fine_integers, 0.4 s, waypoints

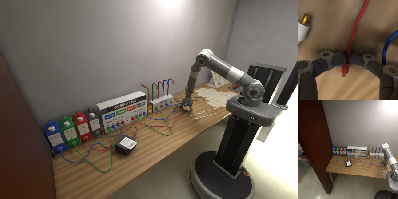R 87 -499 6, -6 -9 -99, 35 -94 6, 4, tips 0 -16 158, 30 123 159, 0 11 160, -30 124 158. Base. Camera 1129 271 841, -51 -71 -48, -81 59 -1
8720,-49874,567,30180,5384,-1071,379,0,-1570,15815,3034,12302,15857,0,1139,16022,-3035,12411,15758,0,0,0

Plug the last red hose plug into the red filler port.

8445,-50043,552,30282,4859,-1091,0,0,-1216,15629,3034,12102,15957,0,525,15729,-3034,12123,15947,-18,0,-6
